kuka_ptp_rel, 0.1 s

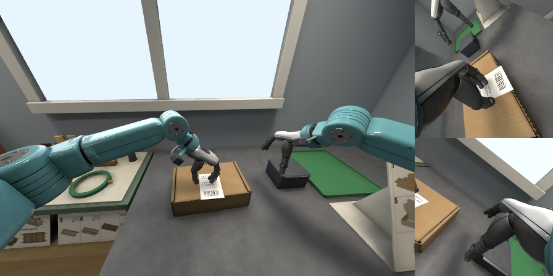R joints 108 59 -82 107 72 -60 47, 612 -230 962, 10 19 -98, 98 15 13, 96, tips 15 -12 123, 22 105 124, 4 107 125. L joints 104 21 -82 84 93 -69 -8, 563 12 906, -4 13 -99, -33 94 13, 36, tips 15 -22 124, 22 -73 126, 4 -73 126. Torso joints 178. Base. Head 0 29. Camera 217 0 1257, 88 0 -48, 0 -100 0

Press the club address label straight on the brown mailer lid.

R: PTP_REL {A1 0.01, A2 0.03, A3 0.01, A4 0.06, A5 -0.01, A6 -0.01, A7 0.02}
L: PTP_REL {A1 -0.45, A2 0.24, A3 -0.22, A4 0.58, A5 -0.48, A6 0.42, A7 0.30}
